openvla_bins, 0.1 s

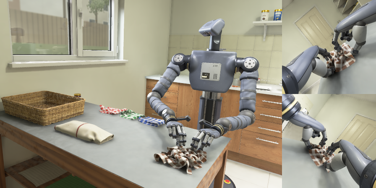R 182 233 985, 3 87 -50, 10 -50 -86, 34, tips 15 23 124, 23 71 125, 6 72 125, -10 40 66, -21 39 59. L 245 248 943, -51 80 -30, 52 57 64, 34, tips 15 -22 125, 24 -72 126, 7 -71 126, -10 -40 66, -21 -39 60. Base. Camera 463, 4 -98 -21

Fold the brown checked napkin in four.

128 130 129 128 128 128 78 128 132 129 128 126 128 128 126 128 128 128 128 128 128 128 128 129 128 128 128 128 74 128 124 128 128 133 128 128 132 128 128 128 128 128 128 128 128 128 128
